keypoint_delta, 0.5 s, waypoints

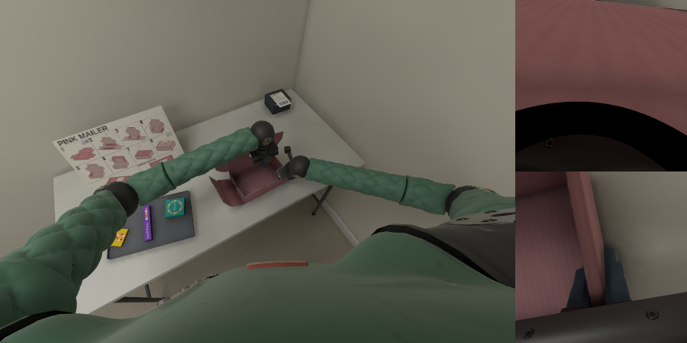R 111 857 531, -25 87 43, 86 0 50, 8. L 29 762 509, 7 100 3, 92 -7 38, 0. Base. Camera 880, 0 85 53, 100 0 0

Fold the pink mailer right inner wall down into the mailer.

R499502500507500504494500496 L519520536540486530544494526 B500500499
